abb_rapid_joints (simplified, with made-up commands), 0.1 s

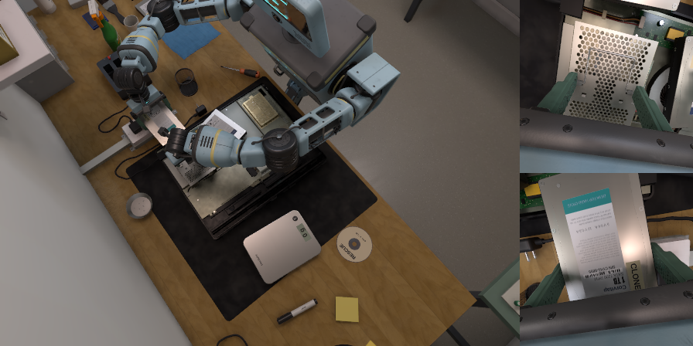R joints 102 46 -72 87 91 -90 -50, 560 -254 104, -1 23 -97, 100 -1 -1, 108. L joints 125 2 -109 62 116 -70 -40, 574 -45 111, -2 -20 -98, -100 7 0, 77. Torso joints 430. Base. Camera 652 479 1237, -19 -25 -95, -75 67 -3
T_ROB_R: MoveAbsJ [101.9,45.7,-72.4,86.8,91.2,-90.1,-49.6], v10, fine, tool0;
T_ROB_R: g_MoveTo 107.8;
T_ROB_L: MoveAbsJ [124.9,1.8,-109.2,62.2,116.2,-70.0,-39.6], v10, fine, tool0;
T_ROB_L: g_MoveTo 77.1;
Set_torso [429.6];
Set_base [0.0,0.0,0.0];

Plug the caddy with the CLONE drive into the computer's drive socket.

T_ROB_R: MoveAbsJ [101.4,45.0,-72.6,86.7,90.9,-89.2,-49.2], v60, fine, tool0;
T_ROB_R: g_MoveTo 97.8;
T_ROB_L: MoveAbsJ [124.1,0.5,-109.4,60.8,115.9,-69.6,-39.7], v80, fine, tool0;
Set_base [-0.1,0.1,0.0];
